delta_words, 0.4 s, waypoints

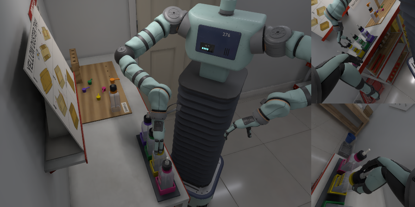R 25 710 571, -1 100 1, -10 1 -99, 41, tips 13 13 104, 18 66 105, 4 66 105. L 343 697 616, 0 100 0, 100 0 4, 81, tips 13 10 103, 18 -89 104, 3 -90 105. Base. Camera 879, 1 65 76, 100 -1 0

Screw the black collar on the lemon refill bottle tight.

R up 1 near 1 ccw 41 open 1t500500500i500500500m500501500 L right 0 tipaway 0 B500500500
